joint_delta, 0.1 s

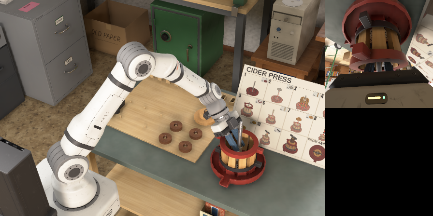R joints 30 38 100 -59 46 117, 510 -411 105, -14 -62 -77, 98 -21 0, 24. Torso joints 447. Base. Camera -603 -826 1303, 63 42 -65, 52 -85 -5

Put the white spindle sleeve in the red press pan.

R500500500500500500513 B500500500
